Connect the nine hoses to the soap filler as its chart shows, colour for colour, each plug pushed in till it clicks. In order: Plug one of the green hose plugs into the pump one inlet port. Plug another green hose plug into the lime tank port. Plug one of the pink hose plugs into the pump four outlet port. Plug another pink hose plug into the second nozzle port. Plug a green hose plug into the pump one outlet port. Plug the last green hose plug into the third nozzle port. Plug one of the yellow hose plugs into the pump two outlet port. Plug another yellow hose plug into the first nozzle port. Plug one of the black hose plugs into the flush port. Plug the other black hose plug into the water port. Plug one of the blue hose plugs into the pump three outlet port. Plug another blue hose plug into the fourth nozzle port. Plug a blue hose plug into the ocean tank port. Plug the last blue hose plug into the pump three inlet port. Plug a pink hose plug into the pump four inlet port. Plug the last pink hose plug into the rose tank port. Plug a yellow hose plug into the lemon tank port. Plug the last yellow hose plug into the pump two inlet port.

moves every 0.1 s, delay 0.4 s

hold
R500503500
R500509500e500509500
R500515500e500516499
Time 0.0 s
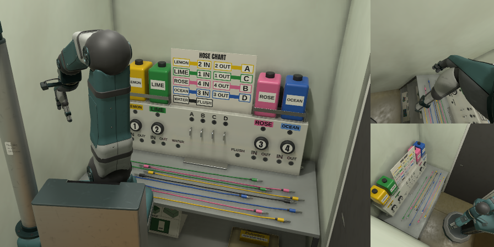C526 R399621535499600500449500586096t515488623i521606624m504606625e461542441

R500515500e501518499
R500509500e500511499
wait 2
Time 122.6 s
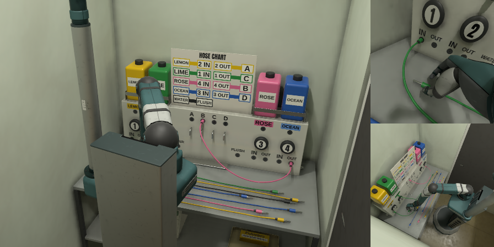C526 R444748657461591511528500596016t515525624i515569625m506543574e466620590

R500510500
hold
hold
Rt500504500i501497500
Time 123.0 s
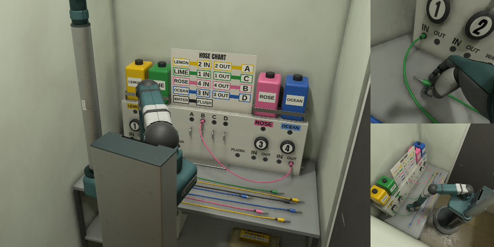C526 R444752657463592510526500596016t515525624i515569625m506543574e466624590

Rt501512497i502488497m500500498
R501501500t502522494i503480494m500500497
Rt502524492i503478492m500500497
Rt501516495i502486495m500500497
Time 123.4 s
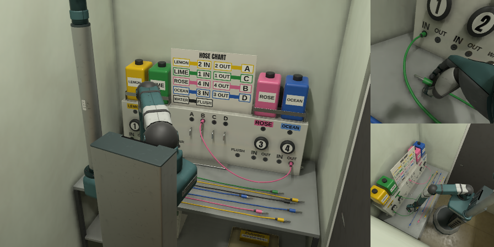C526 R444753657463592510526500596015t516525624i515568625m506543574e466625590

Rt500508498i500493498m500500497
Rt500504499i500496499m500500497
R500500500m500500497
Rt500507498i501493498m500500497
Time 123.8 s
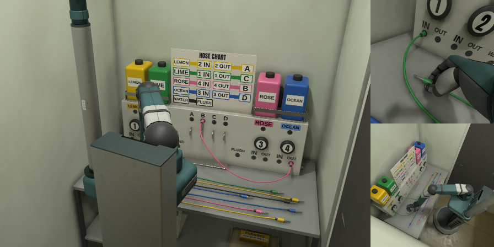C526 R444753657463592510526501596002t517535622i517559623m507543570e466625590

Rm500500497
Rt500505499i500495499
Rt500502500i500498500m500500501
Rt500499500i500501500
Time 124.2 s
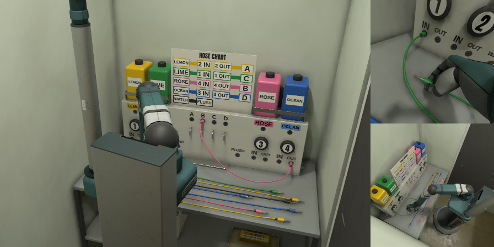C526 R444753657463592510526500596003t516534623i517560624m507544567e466625590

Rt500497500i500503500m500500502
Rt500495500i500505500
Rt500486501i500513501m500500502
Rt499483501i499511501m500500502
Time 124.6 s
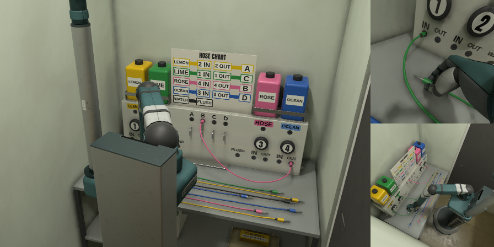C526 R444753657463592510526500596004t516533623i516561624m507543566e466625590

Rt498483501i499508501m500500506
Rt498487500i499504500
Ri499504501m500500504
hold
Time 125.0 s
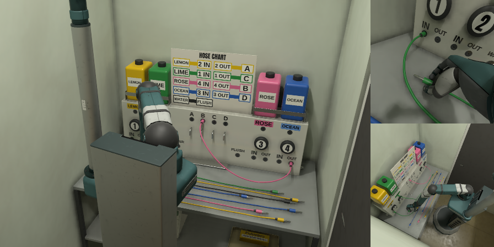C526 R444753657463592510526500596020t516523624i516571625m507543568e466625590

Rt499499500i499503500m500500501
Rt500506500i500498499
Rt501513500i501492499m500500498
Rt501520498i501485497m500500497
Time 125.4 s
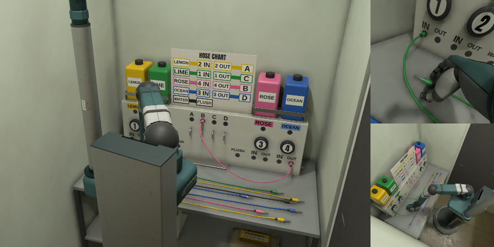C526 R444753657463592510526500596033t515511624i515574625m507543573e466625590

R500499500t501525495i502481495m500500497
R500497500t499498500i499509501m499500502
R500491500i499515503m499500502
R500486500t499486503i498517503m500500502
R500485500t500494501i500505501m500500502
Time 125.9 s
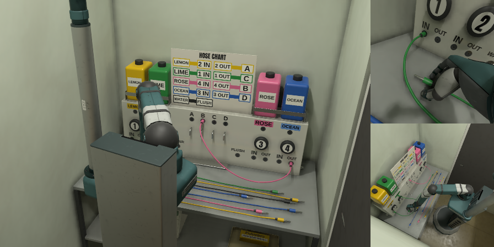C526 R444753657463592510526501596014t516524623i516564623m507543571e466625590

R500487500i500501500
R500493499m500500501
R500496500
hold
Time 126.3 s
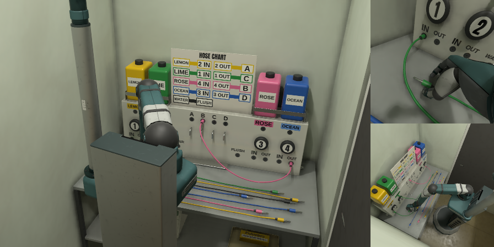C526 R444749657463592510526500596026t515519624i515576625m506543573e466620590

hold
R500508499t500505500i500495500
R500515499
R500517499500499500500t500505500i500495500
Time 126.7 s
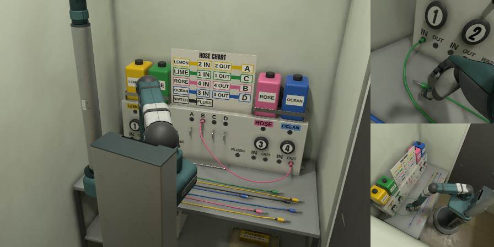C526 R444746657463592510526500596027t515518624i515576625m506543574e466618590

R500513499t500504500i500495500
R500508499t500504500i500495500
R500505499t500504500i500495500
R500503500t500504500i500495500
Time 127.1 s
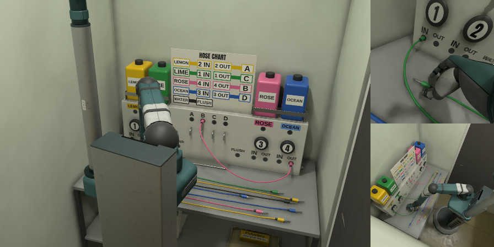C526 R444750657463592510526501596021t515522624i515572625m506543574e466622590

Rt500504500i500495500
Rt500505500i500495500
Rt500505500i500495500
Rt500506500i500495500
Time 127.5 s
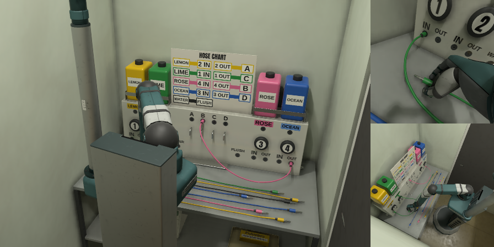C526 R443753656463592510526500597015t515525624i516566625m506543574e466624590

Rt500506500i501494500
Rt500507500i501494500
R501503501t500508499i501494500
Rt500508498i501495498
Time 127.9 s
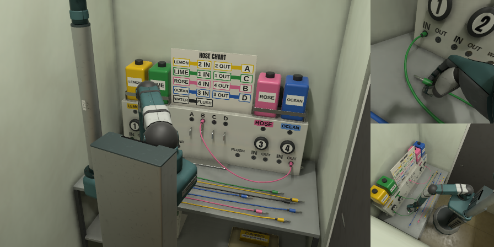C526 R443753656463592509526501597010t515527625i516561626m506543574e466624590

Rt500517495i502486494m500500498
Rt502526491i504477489m500500497
Rt502530489i505475488m500500497
Rt502530488m500500497
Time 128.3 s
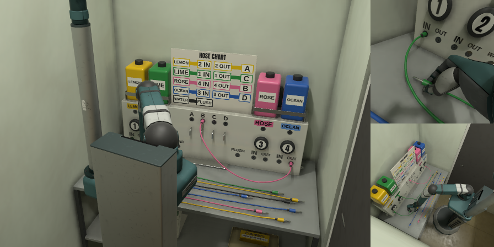C526 R443753656463592509526501597006t516529626i516556627m506543574e466624590

R501500501500502501500m500500497
R501493502498507505500m500500497
R501486504496512509500t502527490i505476489m500500497
R500482506495514511500t501519494i503483493m500500497
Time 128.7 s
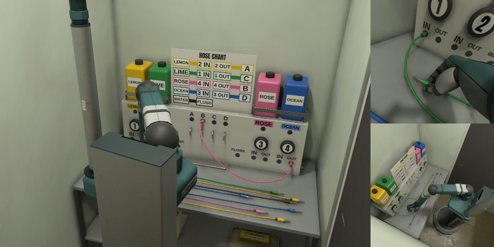C526 R443753656463592509526501597004t516530625i516554625m506543571e466624590

R499483508495515511500t501514496i502488495m500500497
R498486510495515512500m500500497
R498488511495515512500m500500497
R497490511495515511500m500501498
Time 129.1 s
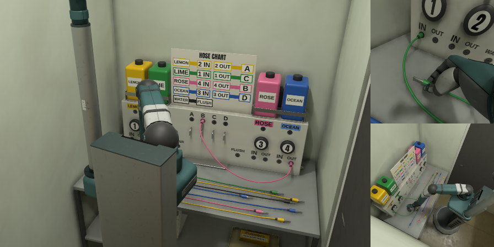C526 R443749657456589510536507593003t515531625i516555626m506543568e466620590

R498492511495515511500
R498494511495515511500
R498495512495516511500
R498496513495516511500
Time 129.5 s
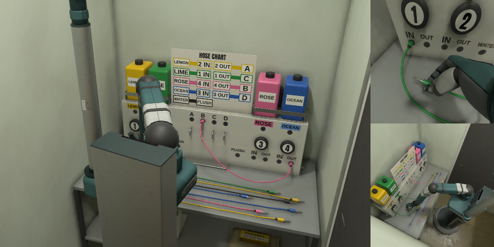C526 R442744662444582515553521582004t515531625i516556625m506544564e466618589

R499497514495516510500
R499497514494516510500t502514496m500501499
R500498514494516510500
R500498514494516509500
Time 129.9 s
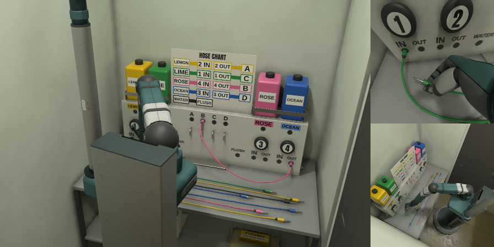C526 R440741667436573522565536567004t515531625i516556625m506545564e466618590

R500499512494516509500t503515496i503486495
R500499510495516509500
R501500508495517509500t503514496i502487495
R501500506496517509500
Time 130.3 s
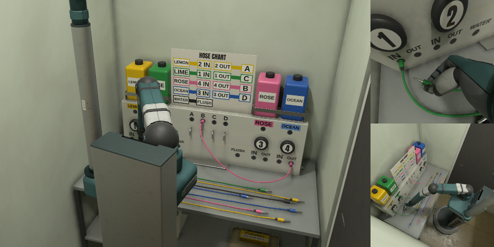C526 R439740673432566531571551548005t515531625i516556625m506545563e466621590

R501500505496517509500
R500500503496517509500
R500500503496517509500
R501500503495517509500
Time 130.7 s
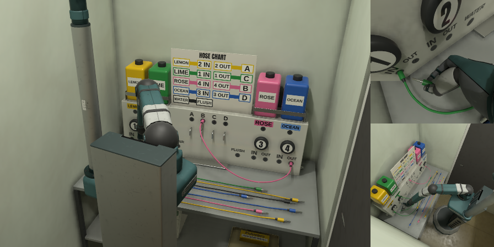C526 R439739677432560542572564526005t515531625i517556626m506546563e465623590

R501501503495517508500
R501500503495517508500
R500500502495515507500
hold
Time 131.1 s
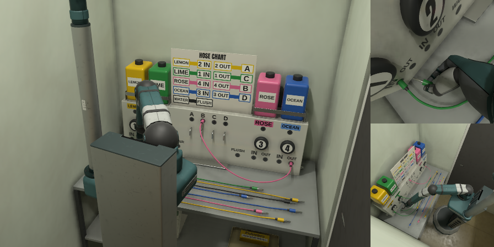C526 R439739679436554555567574505005t515531625i516556626m506546563e465624590

hold
R501499500500500500500
hold
hold
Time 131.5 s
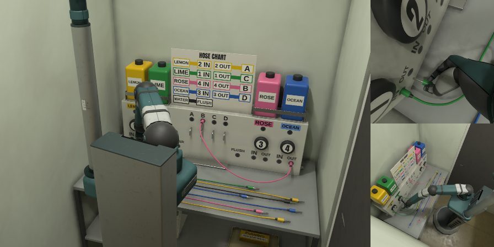C526 R439739681444552564558580486005t515531625i516556626m506546563e464625590

R500500500
hold
hold
hold
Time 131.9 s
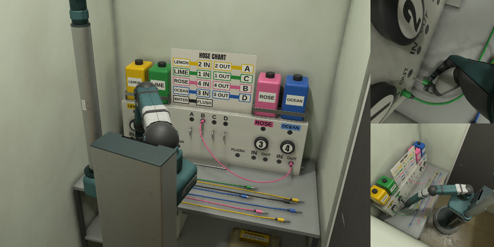C526 R439739681444552564558580485005t515531625i516556626m506546563e464625590

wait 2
R499504498504504503500
R498507497507508506500
R499506497506507505500t504515496i503485495
Rt504514496i502487495
R500500499
